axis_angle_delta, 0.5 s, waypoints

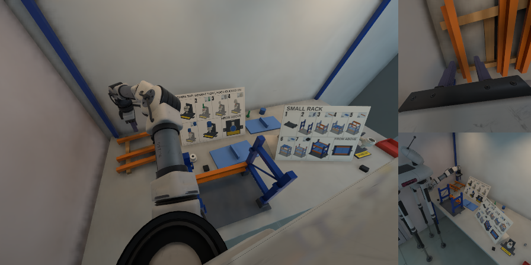R 903 93 115, -1 0 -100, -100 0 1, 42. Base. Head -23 46. Camera 244 -31 643, 64 -27 -72, -39 -92 0

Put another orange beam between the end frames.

position: 0.6 0.2 -4.2; rotation: -0.24 -0.58 -0.78 0.7
